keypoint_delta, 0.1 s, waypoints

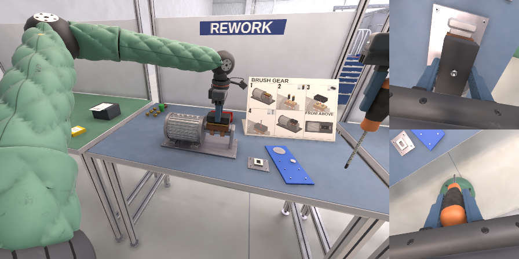R 348 117 298, 0 100 1, 85 0 -53, 29. L 100 294 645, 0 100 0, -28 0 -96, 48. Base. Camera 449, 0 49 87, 100 0 0

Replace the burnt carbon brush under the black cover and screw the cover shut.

R499500501526500483477499514 L499514500504499511498499492 B500501500
